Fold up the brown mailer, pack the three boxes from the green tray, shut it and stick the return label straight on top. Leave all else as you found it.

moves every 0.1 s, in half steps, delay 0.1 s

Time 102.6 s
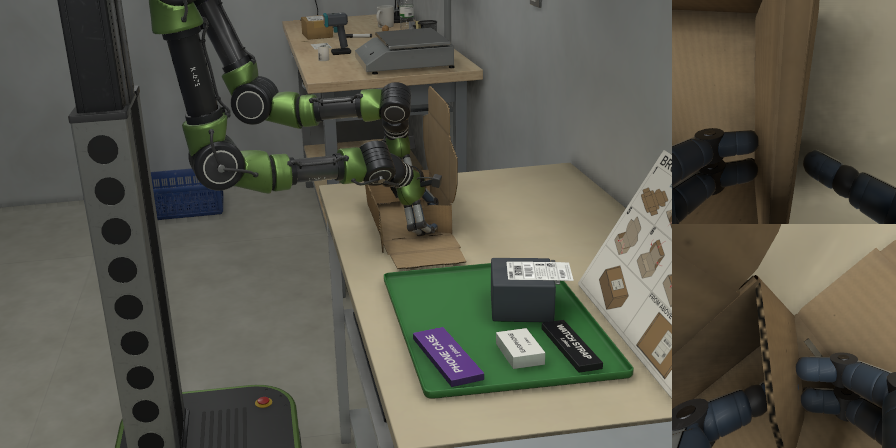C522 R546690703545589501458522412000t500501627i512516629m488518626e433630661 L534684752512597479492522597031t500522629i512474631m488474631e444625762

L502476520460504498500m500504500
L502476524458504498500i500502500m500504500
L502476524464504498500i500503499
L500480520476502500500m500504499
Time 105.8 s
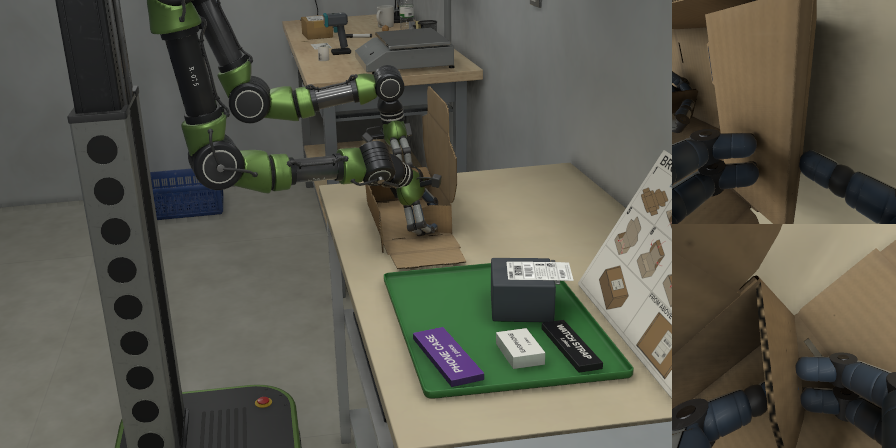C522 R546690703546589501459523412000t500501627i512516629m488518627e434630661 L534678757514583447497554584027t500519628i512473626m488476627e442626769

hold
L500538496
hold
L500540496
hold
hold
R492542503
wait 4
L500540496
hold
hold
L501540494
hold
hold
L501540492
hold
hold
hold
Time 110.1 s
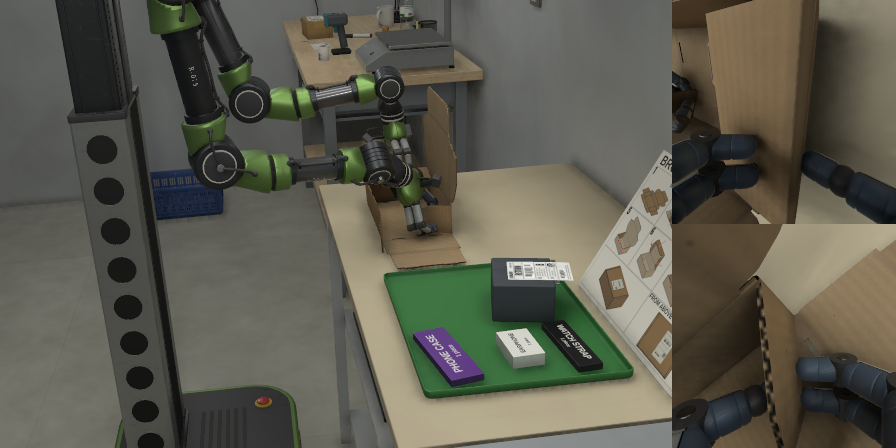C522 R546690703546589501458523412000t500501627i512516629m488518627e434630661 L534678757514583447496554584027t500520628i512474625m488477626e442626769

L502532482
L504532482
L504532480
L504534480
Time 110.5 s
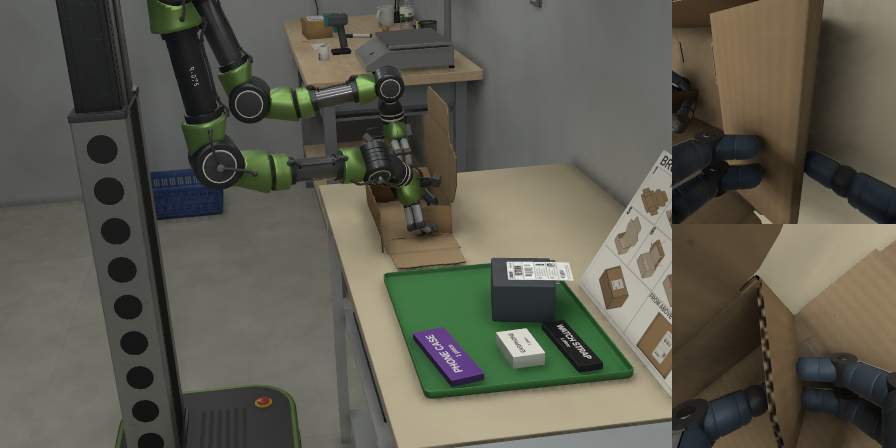C522 R546690703546589501459522412000t500501627i512516629m488518627e434630661 L534678756514584447496554584026t500521629i512476625m488479626e442626769

hold
L504532484
hold
hold
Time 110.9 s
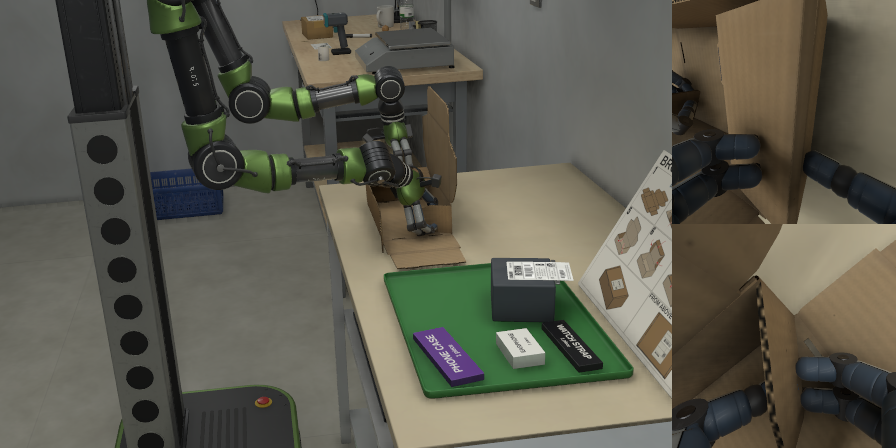C522 R546690703546589501458523412000t500501627i512516629m488518627e434630661 L534678755514584447496554584026t500521628i512476626m488478626e442626769

hold
hold
R492542503 L501530492510498503500
L501530490520498504500
L499532488532498505500
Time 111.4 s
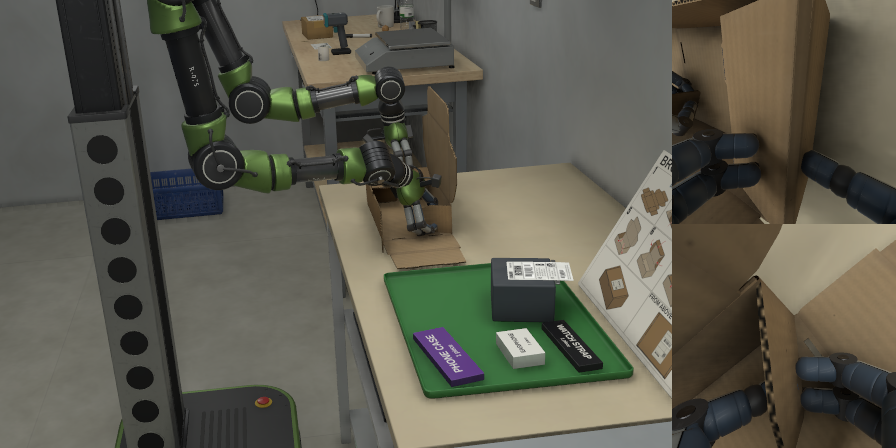C522 R546690703546589501458523412000t500501627i512516629m488518627e434630661 L534678754514584448496553585027t500520628i512475626m488477627e442626768

L499528488540496506500
L499522490542496506500
L497526494542496506500
R492540503 L496538496533498507500
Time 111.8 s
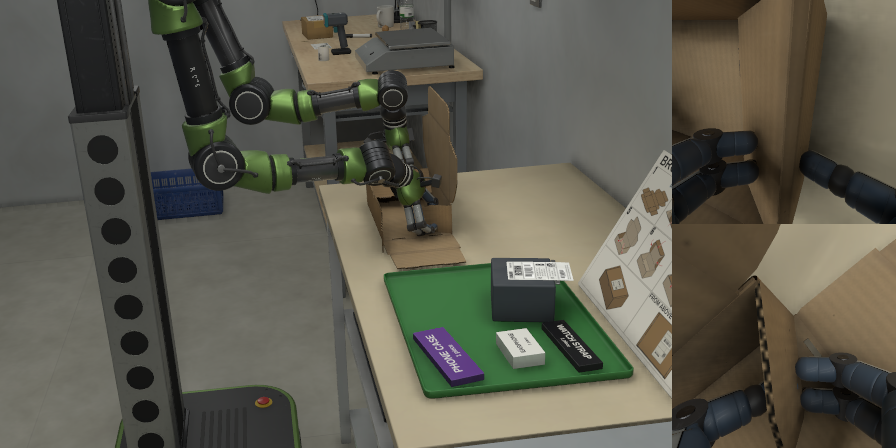C522 R546690703545589501458522412000t500501627i512516629m488518626e433630661 L534680752513593466493535593027t500519628i512474630m488476629e443626765

L496550500525498509500
L496562504517498508500
L495570506515500508500
R492542503 L495570508513500507500
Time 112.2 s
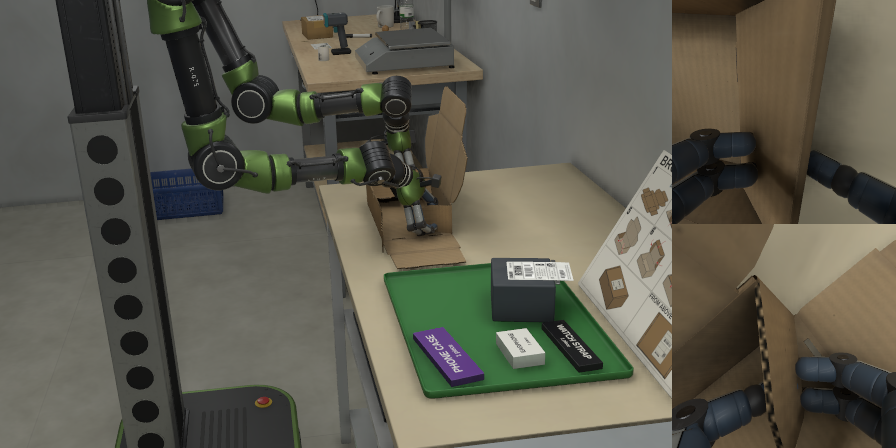C522 R546690703546589502458523412000t500501627i512516629m488518627e434630661 L534682751510597480491521597031t500521629i512472628m488475626e446624762

L495562510511500507500
L495542512
Li500504499
Lt500503501i500502501m500501501
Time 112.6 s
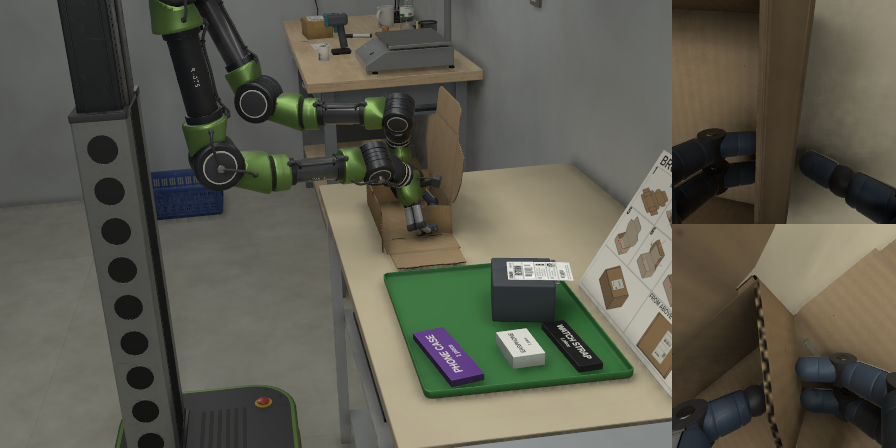C522 R546690703545589501458522412000t500500627i512516629m488518626e433631661 L533691753507599486491515598024t500519628i512477630m488478630e447624761

R491538505 L502502500502500500500
Lt500503501
Li500501500
L502502500
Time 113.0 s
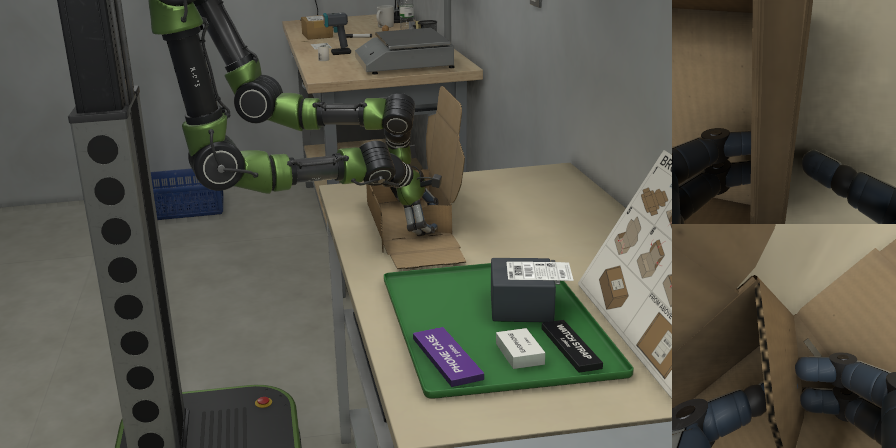C522 R546690703545589501458522412000t500501627i512516629m488518626e433630661 L533691753507599487491514599026t500521629i512478631m488478631e447624761

L504500498
L508498497500500498500
L508498497i500502499m500501500
hold
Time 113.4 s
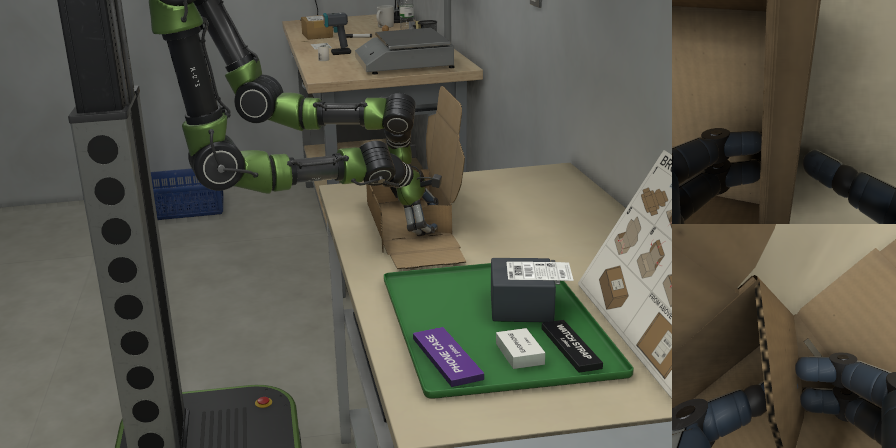C522 R546690703545589501458522412000t500501627i512516629m488518626e433630661 L533691752508599487491514599027t500522629i512478631m488478631e448624761

hold
Li500502500m500501500
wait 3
Lm500501499
L502504502
hold
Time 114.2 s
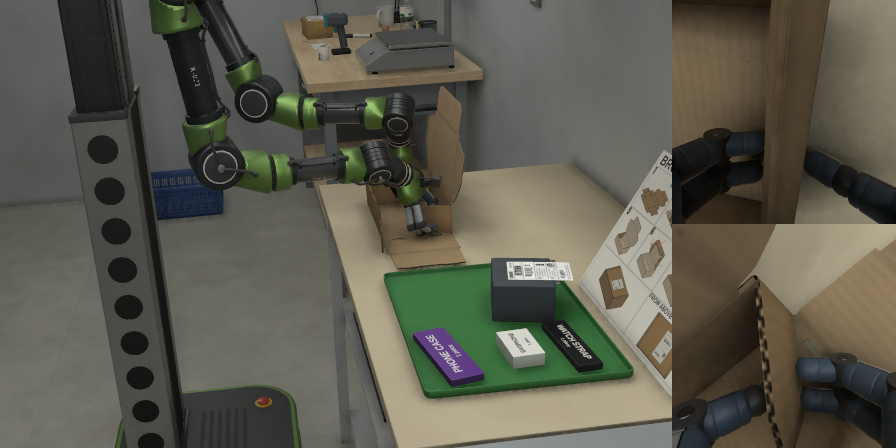C522 R546690703545589501458522412000t500501627i512516629m488518626e433630661 L534690752508599487491514599026t500522629i512479631m488479631e448624760

hold
hold
L502504502498500500500t500495500
L502504504i500501500
Lt500495500
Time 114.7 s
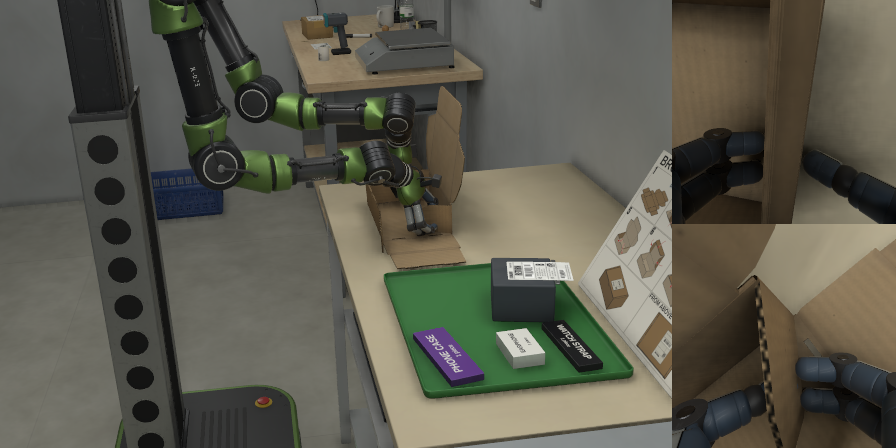C522 R546690703545589501458522412000t500501627i512516629m488518626e433630661 L534690752508599487491514599025t500521629i512479631m488479630e447624761

Lt500495500
Lt500495500m500500501
Lt500495500m500500501
Lt500498499i500503499m500503499
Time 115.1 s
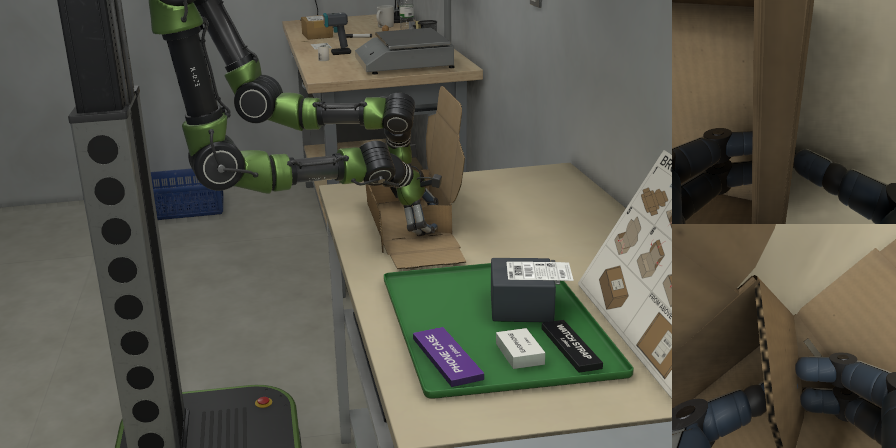C522 R546690703545589501458522412000t500501627i512516629m488518626e433630661 L533691753508599486491514599018t500515629i512479631m488479631e447624761

Lt500491494i500509496m500509496
Lt500485488i500515493m500514493
Lt500483487i500514493m500514493
Lt500484489i500511495m500511495
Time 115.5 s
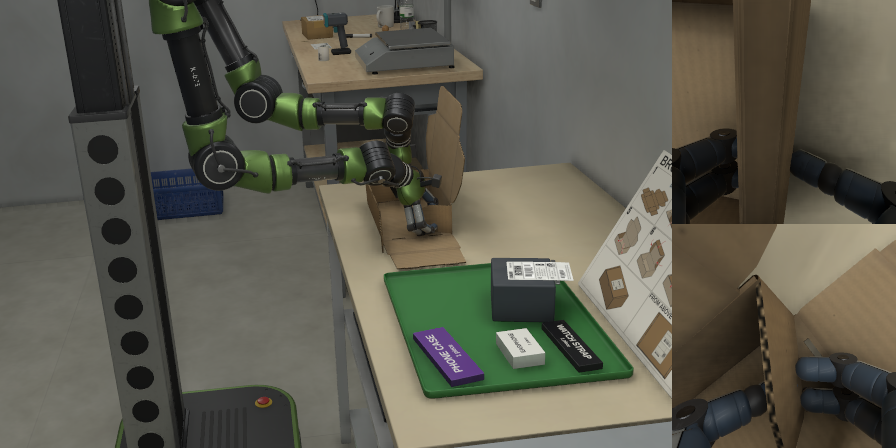C522 R546690703545589501458522412000t500501627i512516629m488518626e433630661 L533691753508599486491514599007t500510627i512486628m488485628e447624761

Lt500486492i500509497m500509497
hold
Lm500509496
Lt500486490i500509495
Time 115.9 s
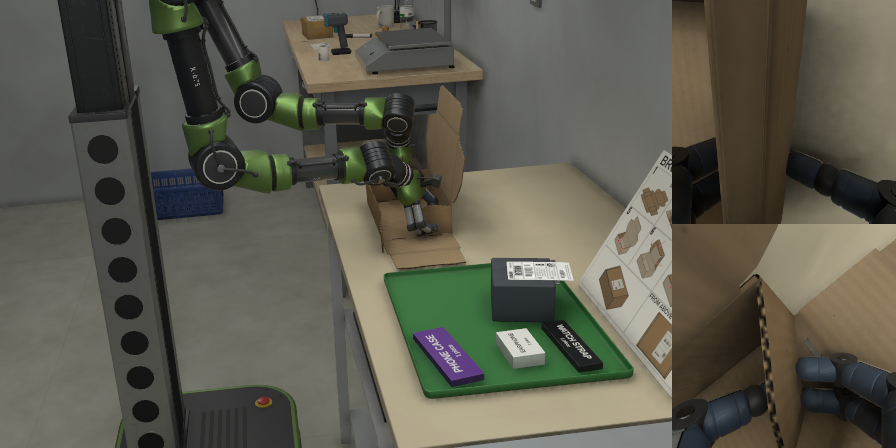C522 R546690703545589501458523412000t500501627i512516629m488518626e433630661 L533691754508599486491515598003t500508626i512488629m488488628e447624761

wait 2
L502506496
L502510496
L504514496
L504514498
hold
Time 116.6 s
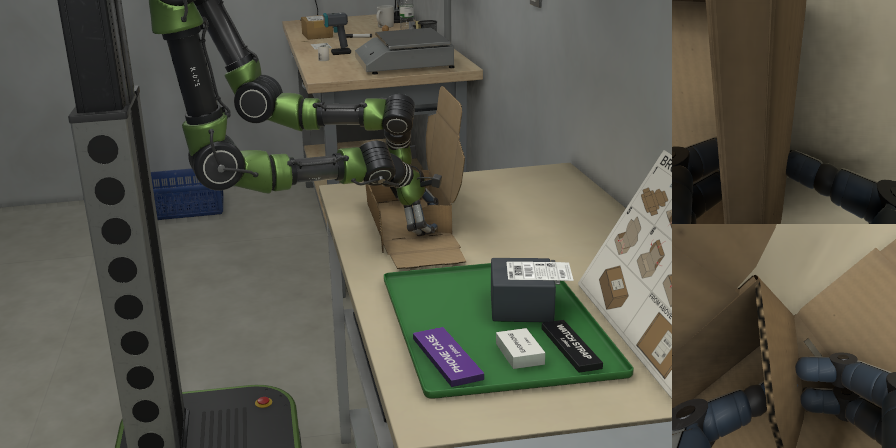C522 R546690703545589501458522412000t500501627i512516629m488518626e433630661 L533692754508599486491515598003t500508626i512488628m488488628e447624761

hold
L502512496t500487492i500510496
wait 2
L503500494t500493496i500505498m500505498
L503490494t500500499i500501500m500501500
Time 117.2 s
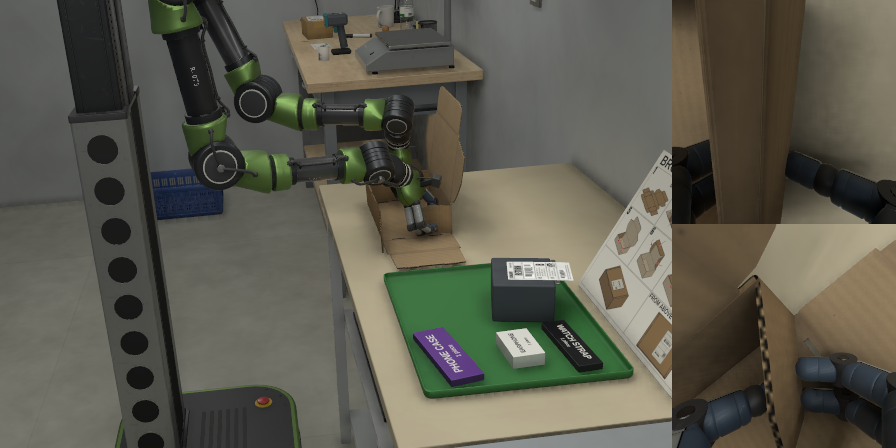C522 R546690703545589501458522412000t500501627i512516629m488518626e433630661 L533692754509599486491515598003t500507625i512487628m488487628e447624761

L503490492t500501500i500499500m500499500
L503492494t500502499i500497499m500497499
Lt500501499i500497500m500497500
Li500498500m500498500
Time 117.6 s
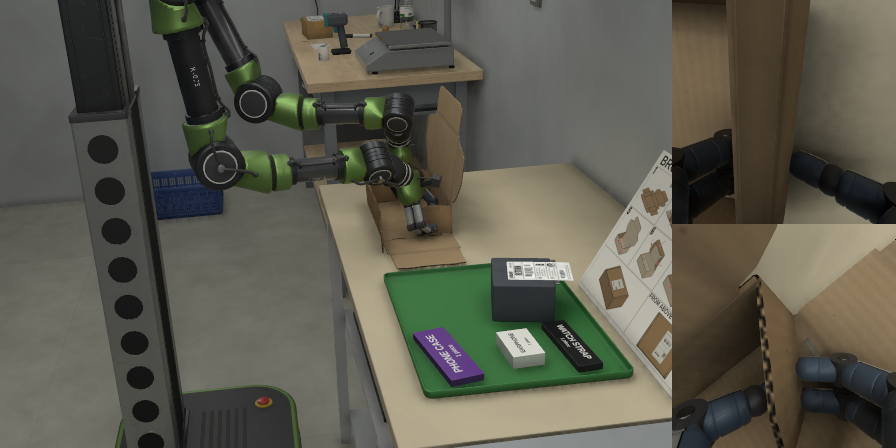C522 R546690703545589501458522412000t500501627i512516629m488518626e433630661 L533691753508599486491515598010t500512627i512485628m488485628e447624761

Li500499500m500499500
Lt500499498
Lt500498498
Li500500499m500500499
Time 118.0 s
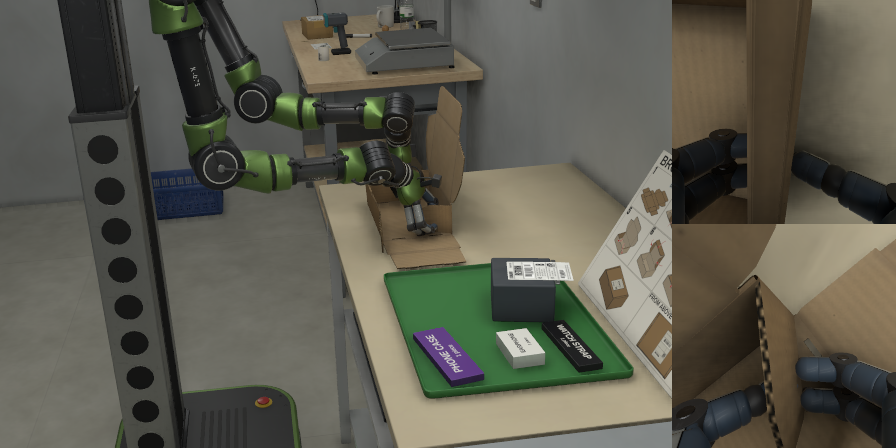C522 R546690703545589501458522412000t500501627i512516629m488518626e433630661 L533690753508599486491515599013t500513626i512483629m488483628e447624761

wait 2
L504500498502498500500t500500501i500500501m500500501
Lt500497499i500503500m500503500
Lt500493497i500507499m500506499
L502498500t500492496i500506498
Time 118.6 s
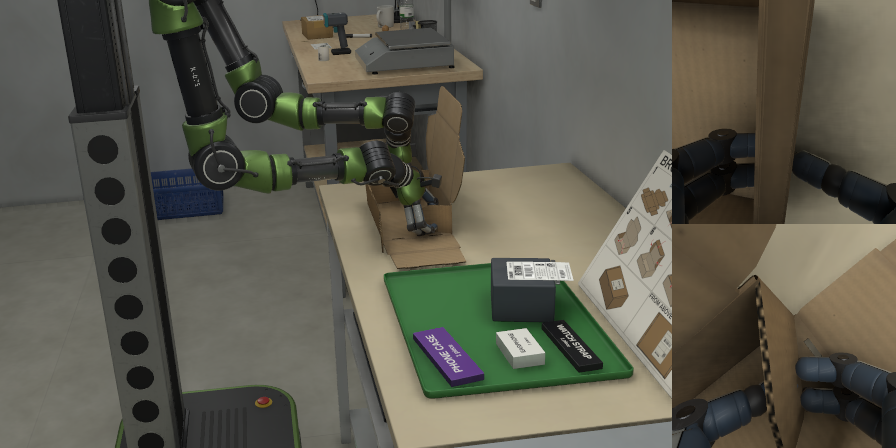C522 R546690703545589501458522412000t500501627i512516629m488518626e433630661 L534690753508599487490514599012t500513627i512483629m488484628e447624761

L502476502498500498500t500493497i500504499
L502450502t500496499i500501501m500502501
L502430502496502496500t500498500i500500501m500500501
L502424504t500500501i500500501
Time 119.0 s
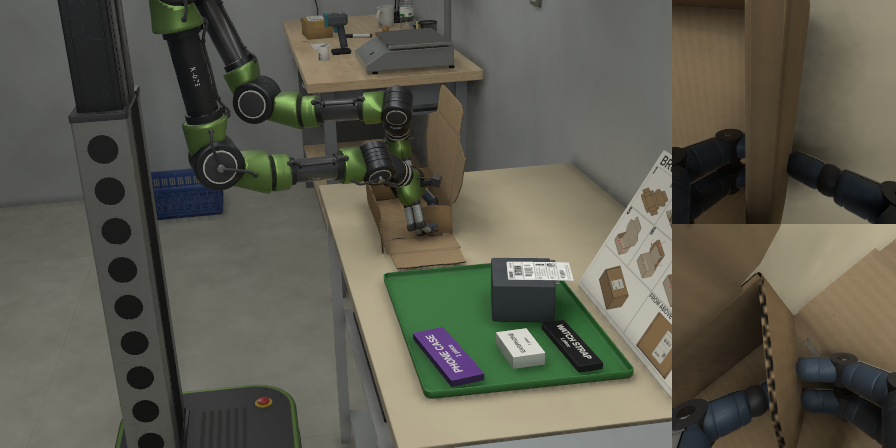C522 R546690703545589501458523412000t500501626i512516628m488518626e433630661 L533685753510599486490515598006t500510626i512486629m488486629e446624761

L501424506496500496500t500500501m500501500
L501430508496500498500t500500501m500501500
L501456512488500503500i500501500m500500501
L501492514481502508500t500507502i500498501m500498501
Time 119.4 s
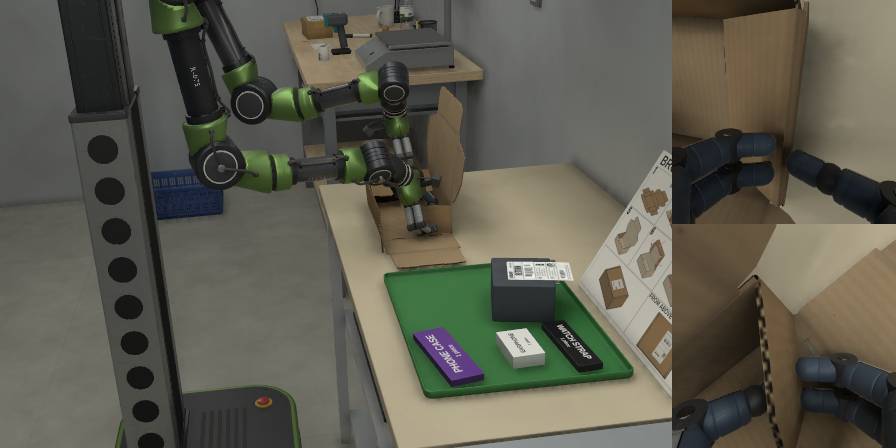C522 R546690703545589501458522412000t500501627i512516629m488518626e433630661 L533671754512598484491517598007t500510628i512486630m488487629e445625762

L503518512483502508500
L503522506
hold
hold
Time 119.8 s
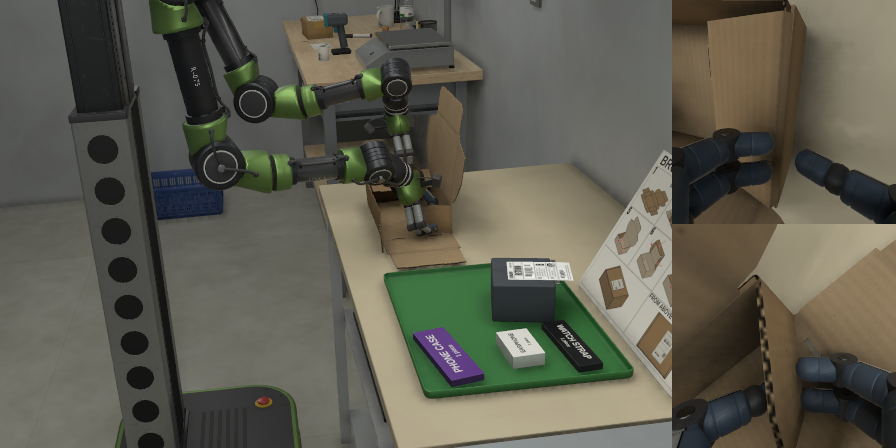C522 R546690703545589501458522412000t500501627i512516629m488518626e433630661 L533673756508596475491526596015t500517629i512484631m488485630e446625764

hold
L502508500
L502512500500500502500
L502512500
hold
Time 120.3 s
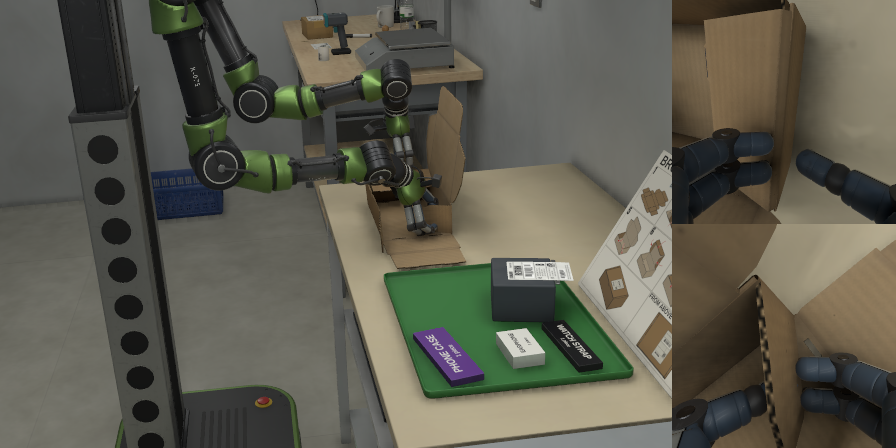C522 R546690703545589501458522412000t500501627i512516629m488518626e433630661 L533673756508596475491526596015t500517630i512484630m488485630e446625764

hold
hold
L502510500m500499501
L502516500i500500502
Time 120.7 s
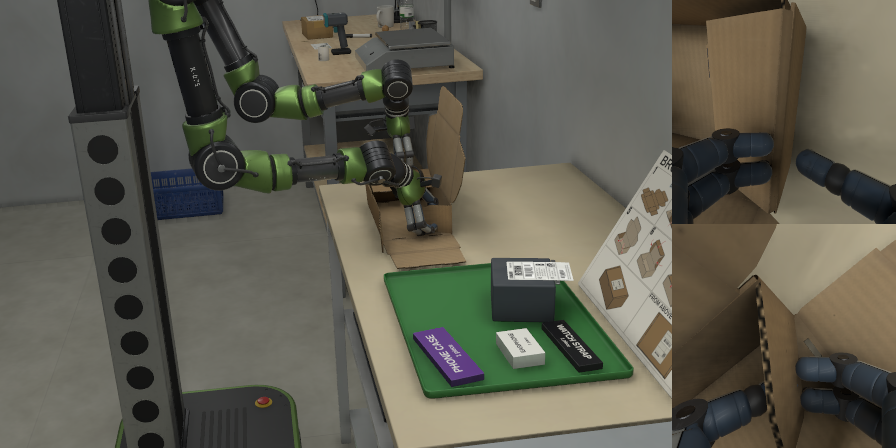C522 R546690703545589501458522412000t500501627i512516629m488518626e433630661 L533674756508596475491526596015t500517630i512484629m488485630e446625764

L502522500
L502524502i500499503
L502526502m500498502
L502528502i500499504
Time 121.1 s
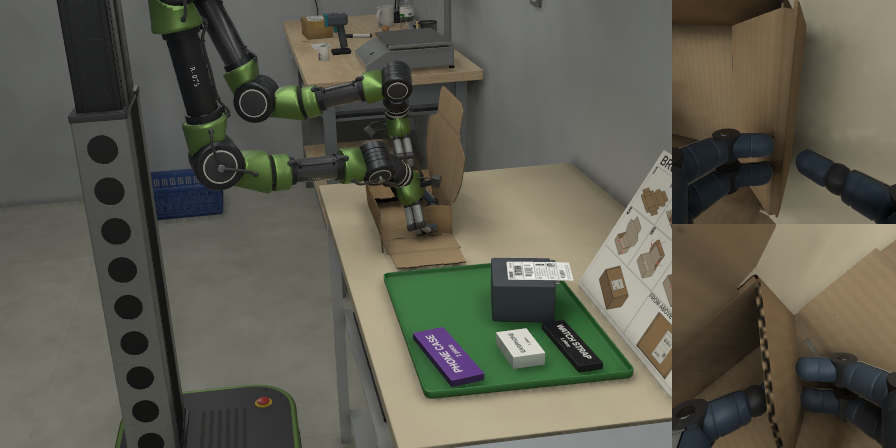C522 R546690703545589501458522412000t500501627i512516629m488518626e433630661 L533675756508596475491526596015t500517630i512485628m488485629e446625764

R492538503 L502530502i500499505
L502530502m500498503
L502530502i500498507m500497504
R492540503 L502532502
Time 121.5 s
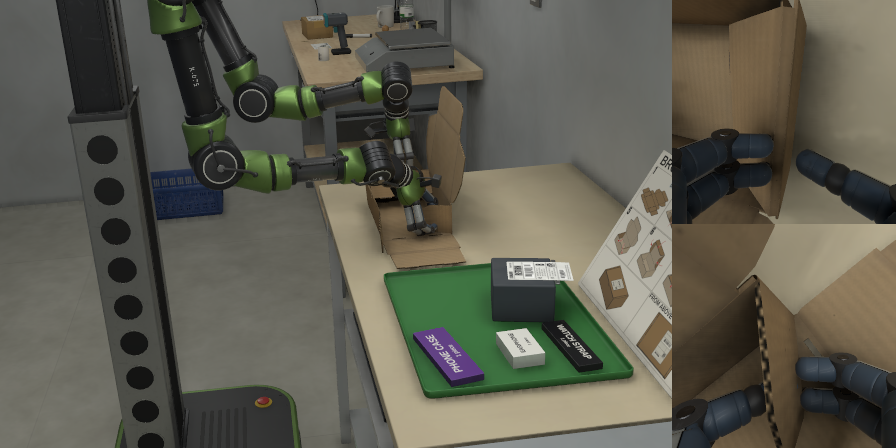C522 R546690703546589502458523412000t500500627i512516629m488518627e434630661 L533675756508596474491526596015t500517630i512484627m488485628e446624764

Li500498508m500497505
hold
Li500498509
Li500497509m500496506
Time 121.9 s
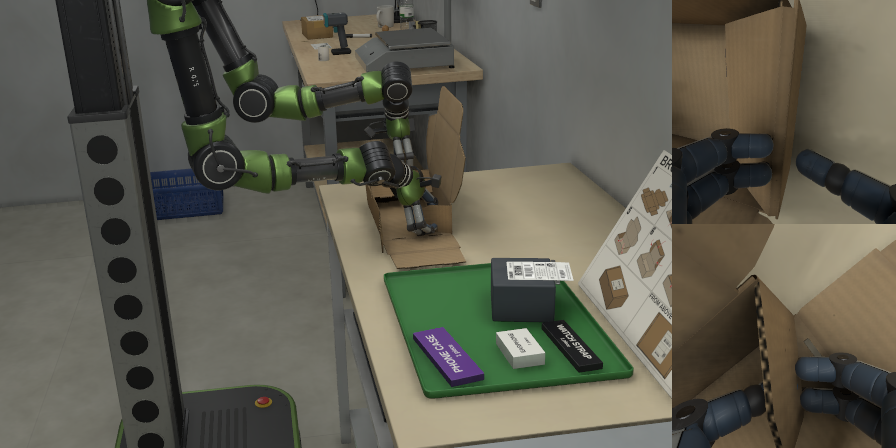C522 R546690703546589502458523412000t500500627i512516629m488518627e434630661 L533675756508596474491527596015t500517630i512484628m488485629e446624764

Li500497509
Li500497510
Lm500495506
Li500496510
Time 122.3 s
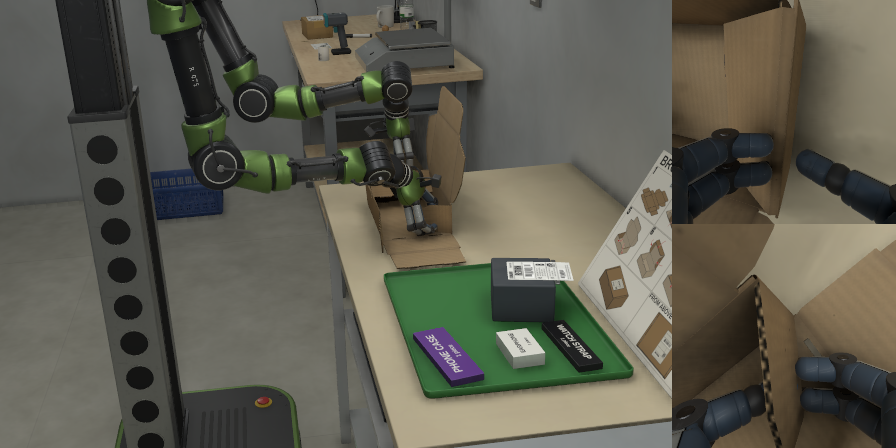C522 R546690703546589501458523412000t500500627i512516629m488518627e434630661 L533675756508596474491527596015t500517630i512484629m488485629e446624764

L502536500
hold
hold
Lt500501500i500494510m500493506
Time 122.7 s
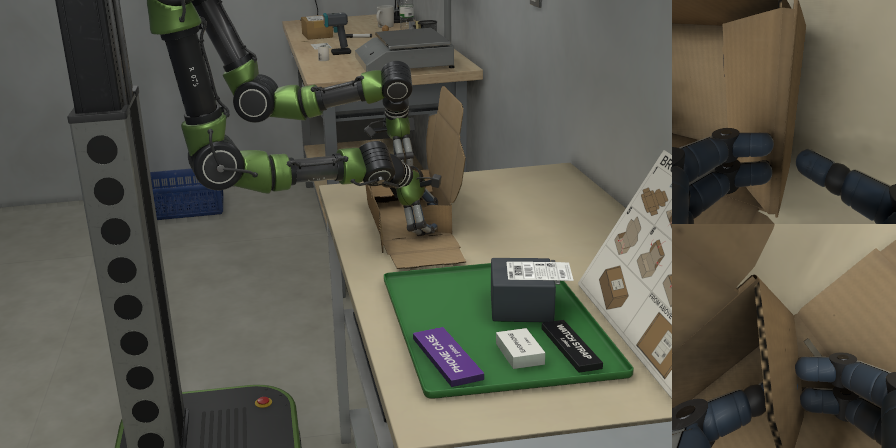C522 R546690703546589501458523412000t500500627i512516629m488518627e434630661 L533675756508596474491527596015t500517630i512484629m488485630e446624764

R491542505 L503536492t500505500i500488510m500488505
L501538486i500487510m500486505
L502546478504500498500i500486510m500490502
L500552476509500495500i500483512m500501497
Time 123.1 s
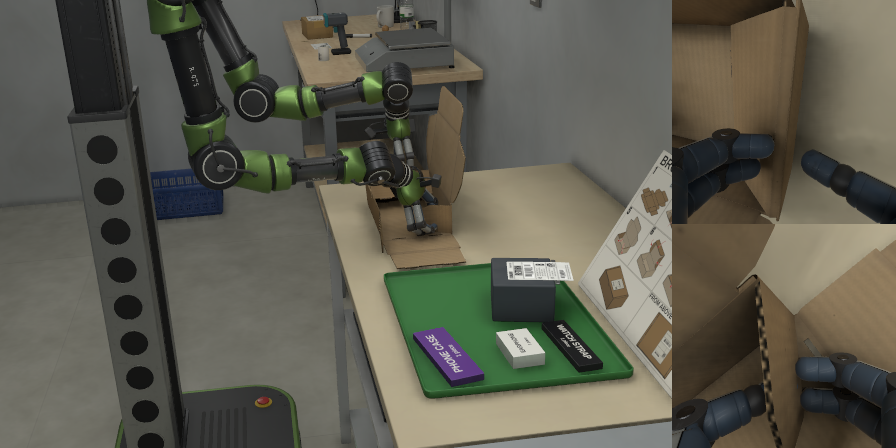C522 R546690703546589501458523412000t500500627i512516629m488518626e434630661 L533676755507596474491527596027t500521630i512480632m488474635e447624764

L504542482511500495500m500505496
R492540503 L501536492512500499500i500499500m500505497
R492538503 L500540498514498503500i500507494m500504498
L502540502514498503500i500509492m500504499
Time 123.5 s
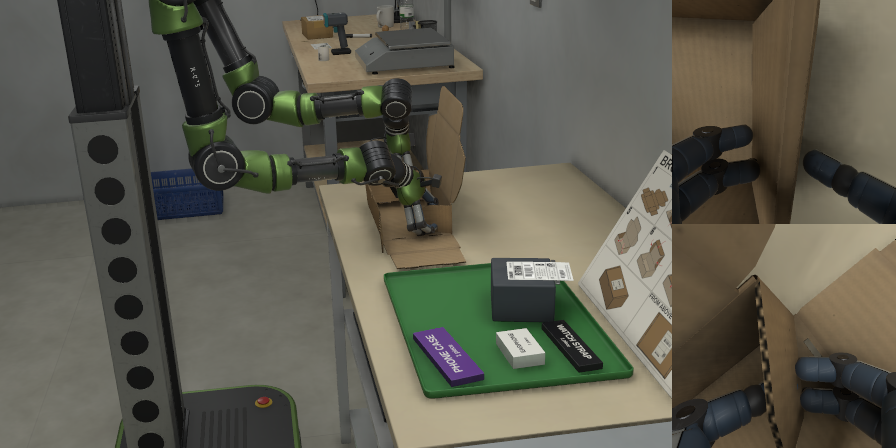C522 R546690703545589501458522412000t500500627i512516629m488518626e433631661 L533684752509598480492521598032t500522630i512469639m488477631e445625762

L502534502512498503500i500508493
L502526502508500503500
Lm500503500
L502508502502500502500
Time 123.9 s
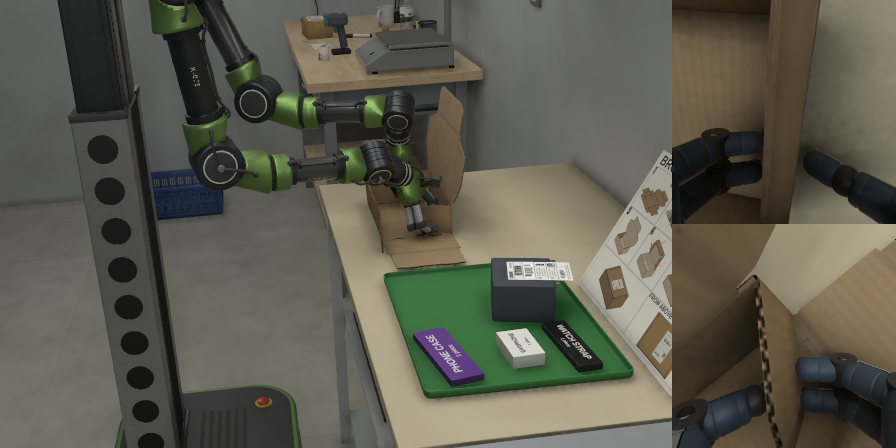C522 R546690703545589501458522412000t500500627i512516629m488518626e433630661 L533690753507599487490514599026t500522630i512478631m488479630e447624761

L502504500
Lm500501500
hold
Lt500496500i500504500
L504502500500500498500t500495500i500505500
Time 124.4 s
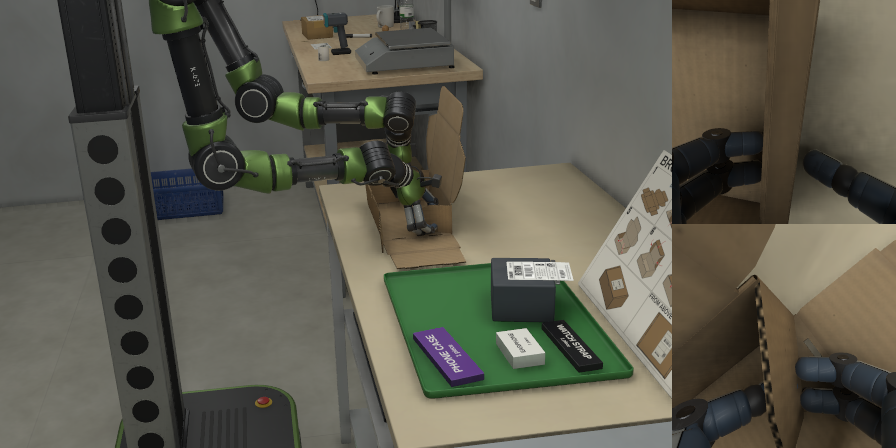C522 R546690703545589501458522412000t500501627i512516629m488518626e433630661 L533690753506599487490513599025t500522630i512479631m488480631e448624761

L506502501498500496500t500495500i500502500
L506502501t500495500i500499500m500499500
Lt500495500m500499500
Lt500495500
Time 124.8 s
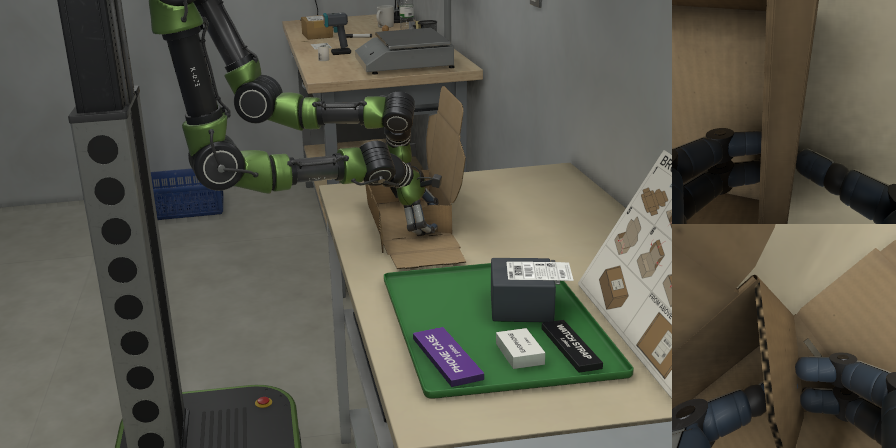C522 R546690703545589501458522412000t500501627i512516629m488518626e433630661 L533690753508599487491514599019t500516630i512480631m488480631e447624761

Lt500497498i500504498m500503499
Lt500491493i500511495m500510496
Lt500484488i500516493m500515493
Lt500484487i500514493m500513493
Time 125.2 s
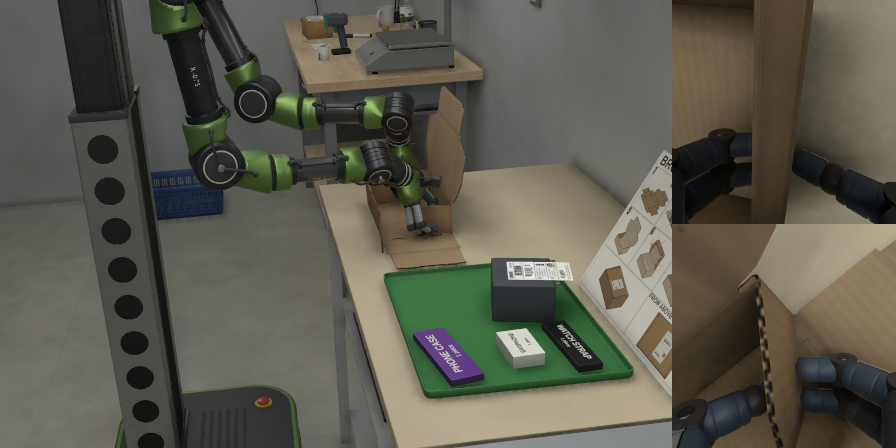C522 R546690703545589501458522412000t500501627i512516629m488518626e433630661 L533690753508599487491514599010t500512628i512485629m488484629e447624761

Lt500484490i500510496m500510496
Li500509497m500509497
hold
hold
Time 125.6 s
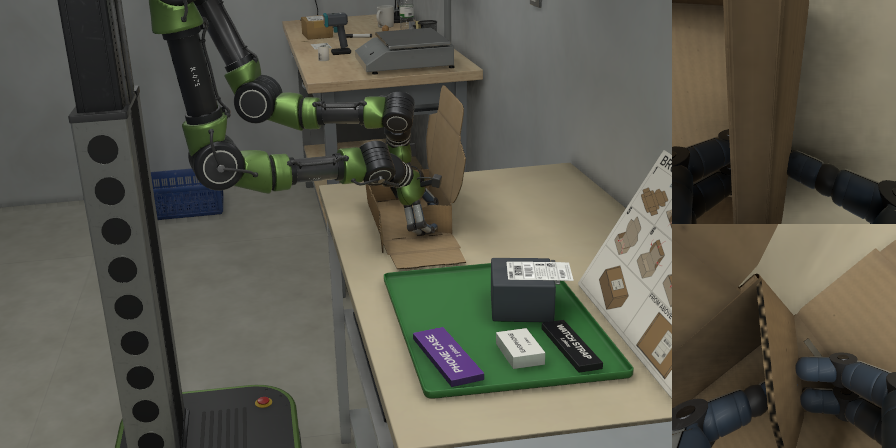C522 R546690703545589501458523412000t500501627i512516629m488518626e433630661 L533690753508599486490514598003t500509626i512488628m488488628e447624761

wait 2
R492534503t500506497i500496499m500495500
R492530503t500500501i500499500m500501500
Rt500498500i500501500m500502500
Rt500497499i500503500m500503500
Rt500496499i500504500m500505502
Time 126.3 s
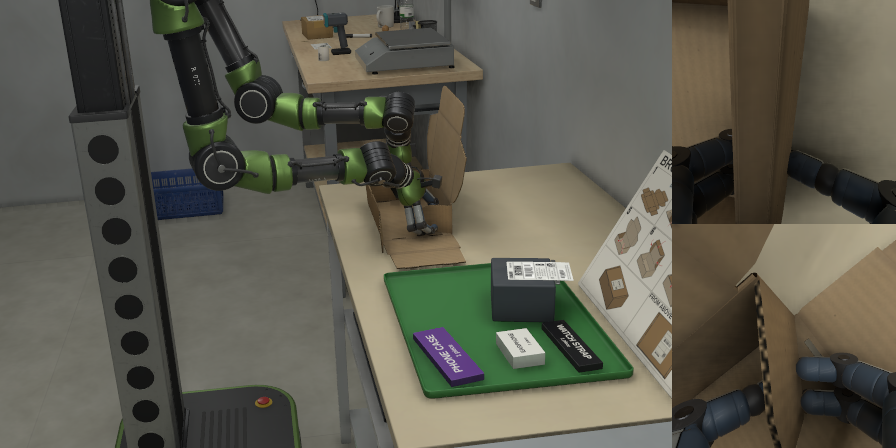C522 R547691703545589502458523412002t500499628i512517629m488518624e433631661 L533690753508599486490514598003t500509627i512488628m488488628e447624761

R488522503t500487500i500509500m500511505
R484500502t500479502i500515505m500521517
R476472500t500479502i500511502m500524518
R461436490t500485502i500505501m500529518
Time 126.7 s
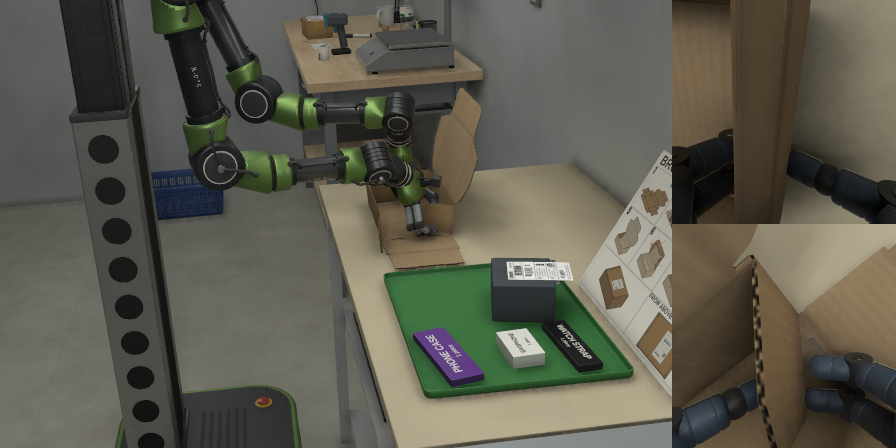C522 R546690703545589503458524412026t500483628i512528631m488522629e433631661 L534690753508599486491515598003t500508626i512488628m488488628e447624761

R448410479i500498499m500528512 L498496498t500485490i500511494m500512494
R433394465m500515504
R426400458498494498500m500495496
R435428463482464496500t500499500m500487493
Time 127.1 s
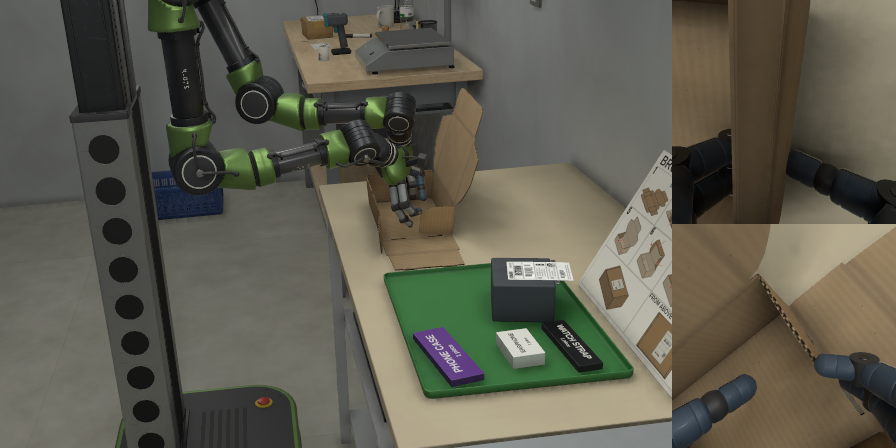C522 R537674699546589504459526413051t500472630i512529631m488550644e422631658 L534690752508599486491514599003t500508627i512488629m488488628e447624761

R456456474463428492500m500486491
R475480485449402489500m500490491
R487492491443390488500m500492493
R490496495439386488500m500493496
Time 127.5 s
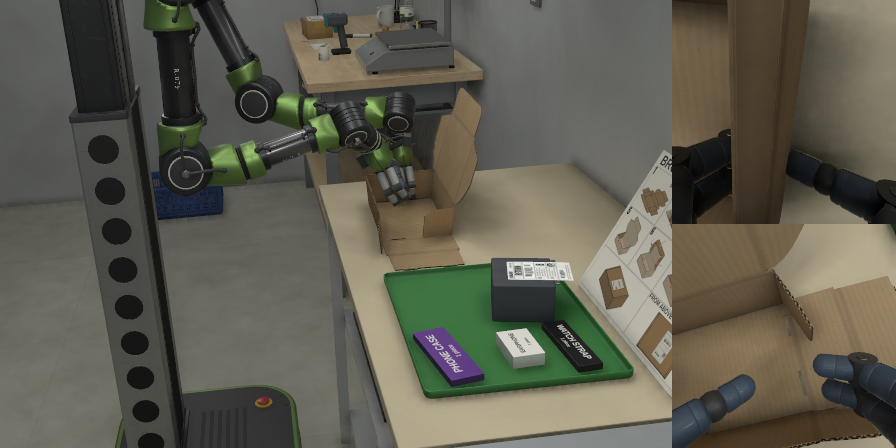C522 R529666694549587505501505400043t500471630i512528631m488533633e417631657 L534690753508599487491514599003t500508627i512488629m488488628e447624761

R490496497439386490500
R490496501437388490500
R488496503437390488500
R485498507436394476500
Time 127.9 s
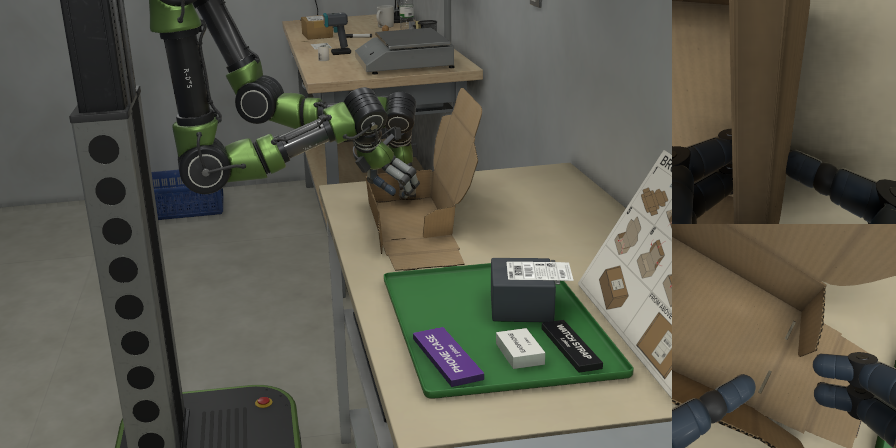C522 R528666694552585507562468429040t500471630i512528631m488528631e426631659 L534690753508599487491514599003t500508627i512488629m488488628e447624761

R483498508437398464500
R481498512436398459500
R479500514432394461500
R480502518427390471500
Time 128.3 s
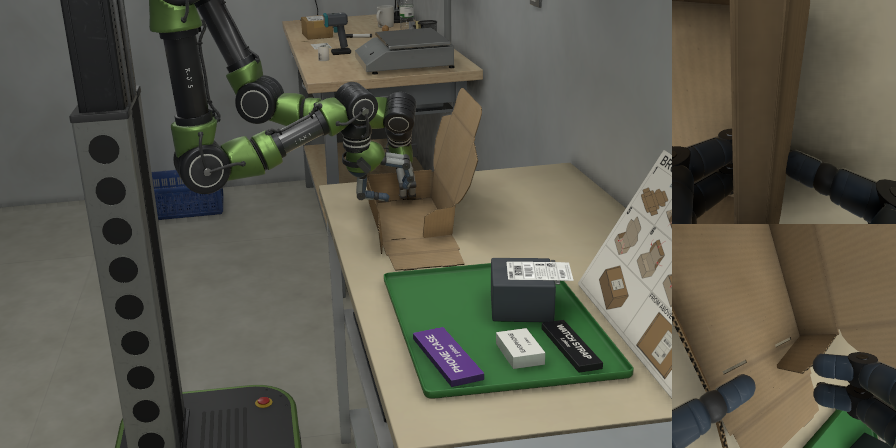C522 R526665695564576512577436496040t500471630i512528631m488528631e425631659 L534690753508599487491514599003t500508627i512488629m488488628e447624761

R480504520419388482500
R483504524416388496500
R483504526417390508500
R483506528421394522500
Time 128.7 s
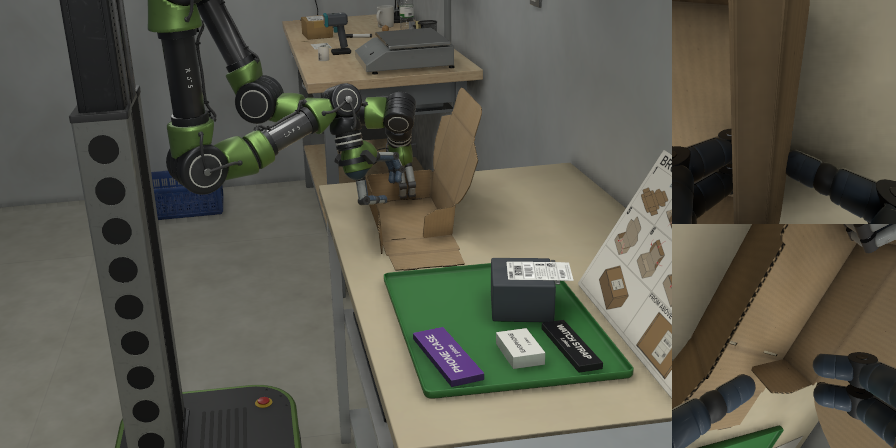C522 R522666699560577520545447572040t500471630i512528631m488528631e423631658 L534690753508599487491514599003t500508627i512488629m488488628e447624761

R481508532427396531500
R480508534434398534500
R480510536444398533500
R480510538460390522500
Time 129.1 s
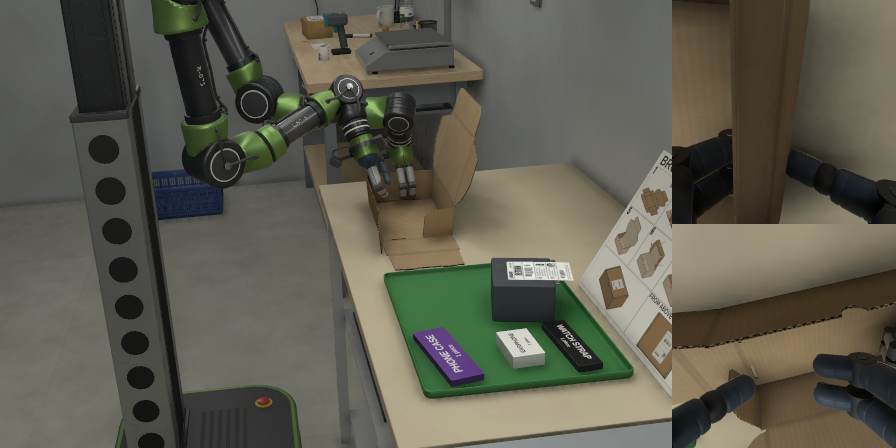C522 R519668705533593512491490599040t500471630i512528631m488528631e431631663 L534690753508599487491514599003t500508627i512488629m488488628e447624761

R478510540473382513500
R478510538481376506500
R478512540486374501500
R480516540490372495500
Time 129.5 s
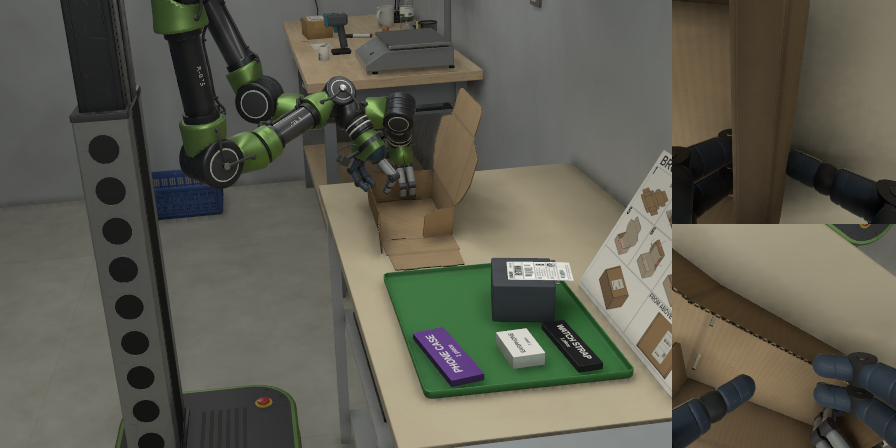C522 R515670712515598512427503568040t500471630i512528631m488528631e429631663 L534690753508599486491514599003t500508627i512488629m488488628e447624761

R482518540495376491500
R484514535499398490500
R489508527501424492500
R492504515503456494500
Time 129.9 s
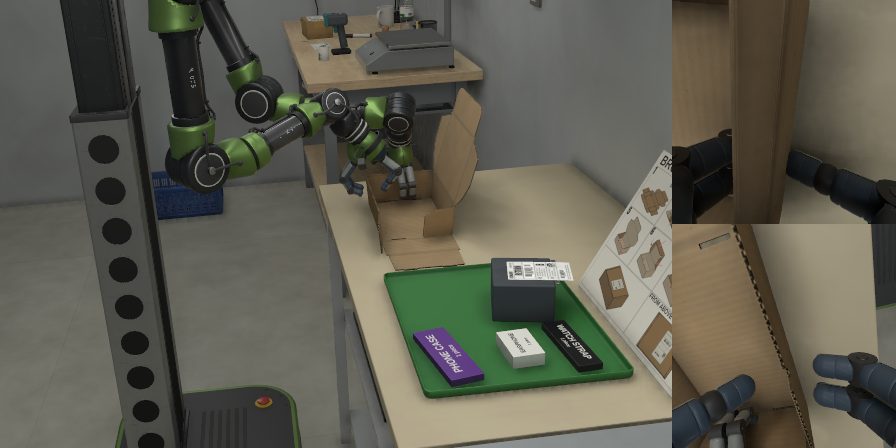C522 R512673719509598516400508504040t500471630i512528631m488528631e423631658 L534690753508599486491514599003t500508627i512488629m488488628e447624761

hold
hold
hold
hold
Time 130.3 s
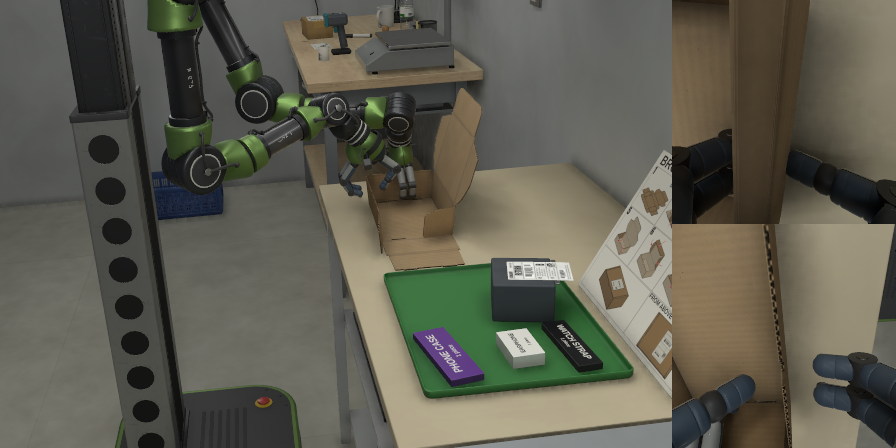C522 R512673720508598518401510491040t500471630i512528631m488528631e422631656 L534690753508599486491514599003t500508627i512488629m488488628e447624761

hold
R496498500
R494498499 Lt500486491m500513493
hold
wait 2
